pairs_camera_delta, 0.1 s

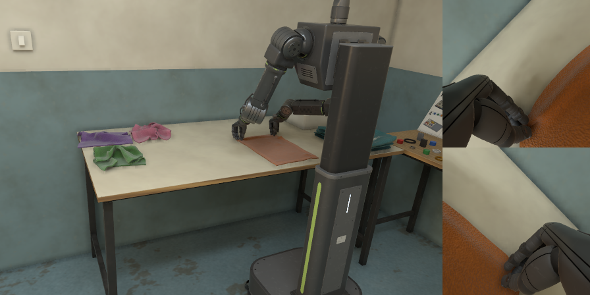R 288 -79 2062, -6 93 36, -44 -35 83, 4, tips 12 24 106, 18 40 105, 3 41 106, -11 38 102, -23 40 92. L 102 -52 1964, -6 93 35, 44 34 -83, 1, tips 13 -25 105, 18 -39 104, 3 -40 105, -11 -38 103, -24 -40 92. Base. Camera 658, 6 -93 -36

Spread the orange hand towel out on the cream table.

R: position x=+1 y=+2 z=+1 rotation rx=-0.1 ry=+0.1 rz=-0.1 grip=-4 thumb thumb_x=+3 thumb_y=+24 thumb_z=-8 index index_x=-2 index_y=-10 index_z=-5 middle middle_x=+1 middle_y=-4 middle_z=-4 ring ring_x=+0 ring_y=+0 ring_z=+0 little little_x=+0 little_y=+0 little_z=+0 | L: position x=-1 y=+4 z=+0 rotation rx=-0.1 ry=-0.1 rz=+0.1 grip=-1 thumb thumb_x=+2 thumb_y=-24 thumb_z=-9 index index_x=-2 index_y=+9 index_z=-5 middle middle_x=+0 middle_y=+5 middle_z=-3 ring ring_x=+0 ring_y=+0 ring_z=+0 little little_x=+0 little_y=+0 little_z=+0 | base forward=+0 left=+0 turn_left=+0.0
